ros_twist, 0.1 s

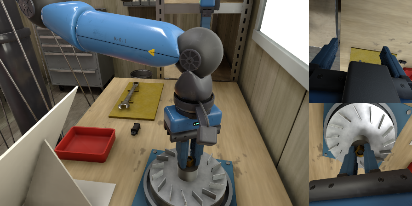R 575 -375 106, 0 0 -100, -92 -39 0, 18. L 617 165 254, 0 0 -100, 0 -100 0, 94. Base. Camera 562 -695 424, -15 85 -50, 99 16 -2

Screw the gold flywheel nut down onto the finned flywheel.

right_twist: {linear: {x: -0.002, y: 0.003, z: -0.003}, angular: {x: 0.00, y: -0.01, z: -1.04}}
right_gripper: {position: 0.000}
left_twist: {linear: {x: 0.000, y: 0.000, z: 0.000}, angular: {x: 0.00, y: 0.00, z: 0.00}}
left_gripper: {position: 0.094}
cmd_vel: {linear: {x: 0.000, y: 0.000}, angular: {z: 0.00}}
